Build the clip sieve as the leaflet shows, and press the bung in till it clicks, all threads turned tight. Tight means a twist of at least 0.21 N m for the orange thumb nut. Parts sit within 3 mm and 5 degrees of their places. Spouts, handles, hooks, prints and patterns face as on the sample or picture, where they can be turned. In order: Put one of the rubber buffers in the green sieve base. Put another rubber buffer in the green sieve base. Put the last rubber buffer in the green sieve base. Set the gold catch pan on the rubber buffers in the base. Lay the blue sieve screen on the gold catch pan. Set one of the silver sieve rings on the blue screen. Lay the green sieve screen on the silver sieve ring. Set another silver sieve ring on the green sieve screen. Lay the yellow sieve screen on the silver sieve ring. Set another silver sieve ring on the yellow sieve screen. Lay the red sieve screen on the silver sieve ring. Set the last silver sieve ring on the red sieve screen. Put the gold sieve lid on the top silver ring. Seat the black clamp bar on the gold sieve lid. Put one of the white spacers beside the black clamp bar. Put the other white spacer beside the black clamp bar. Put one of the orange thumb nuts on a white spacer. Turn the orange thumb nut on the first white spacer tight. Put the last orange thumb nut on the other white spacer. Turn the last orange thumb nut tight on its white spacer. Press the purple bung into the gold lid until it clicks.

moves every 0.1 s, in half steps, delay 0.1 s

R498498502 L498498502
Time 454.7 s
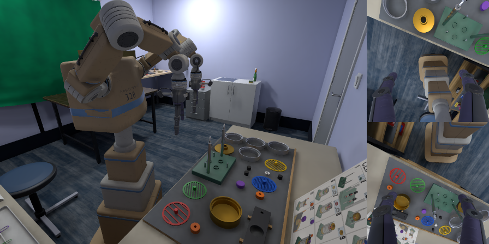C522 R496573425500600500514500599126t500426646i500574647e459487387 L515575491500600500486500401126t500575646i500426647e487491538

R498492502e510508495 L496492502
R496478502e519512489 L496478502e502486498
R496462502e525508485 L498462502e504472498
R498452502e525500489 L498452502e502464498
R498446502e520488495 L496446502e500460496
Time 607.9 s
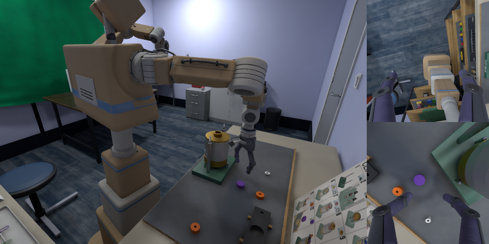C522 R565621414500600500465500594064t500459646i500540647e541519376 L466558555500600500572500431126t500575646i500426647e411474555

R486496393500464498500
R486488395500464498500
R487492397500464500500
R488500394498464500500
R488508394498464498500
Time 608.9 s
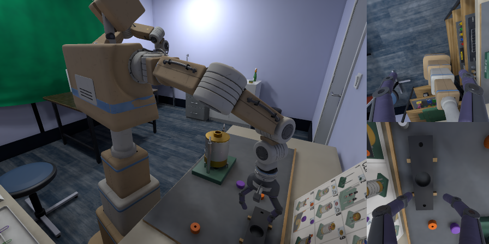C522 R560626361500600500419500558064t500459646i500540647e519521351 L466558555500600500572500431126t500575646i500426647e412474555

R497514472
R498512492
hold
hold
hold
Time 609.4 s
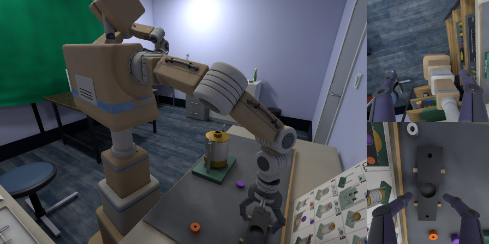C522 R560629355500600500416500554064t500459646i500540647e519521352 L466558555500600500572500431126t500575646i500426647e412475555

hold
R496508502
R496520502
R498526500500498500500e529498522
R498526500e533496526
R496522500e525502523
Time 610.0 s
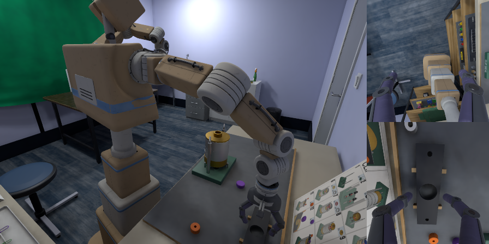C522 R560634356500600500415500553064t500459646i500540647e524521356 L466558555500600500572500431126t500575646i500426647e412475555

R496514500e521502517
R496506500e511502511
hold
hold
hold
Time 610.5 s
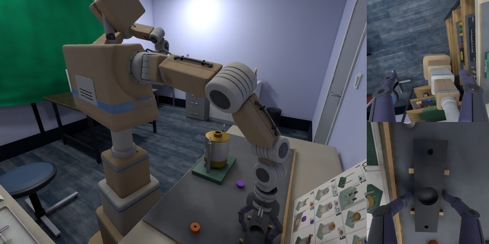C522 R560638356500600500415500553064t500459646i500540647e526521357 L466558555500600500572500431126t500575646i500426647e412475555

Rt500506500i500494500
Rt500512500i500488500
Rt500512500i500488500
Rt500505500i500496500
Rt500506498i500490498
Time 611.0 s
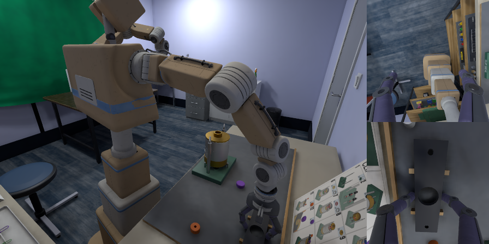C522 R560637356500600500415500553052t500466647i500535647e526521357 L466558555500600500572500431126t500575646i500426647e412475555

Rt500512496i500479494
R498494502t500518495i500471492
R498482508i500473492
R499466520t500519495i500472492
R504452542
R509444564
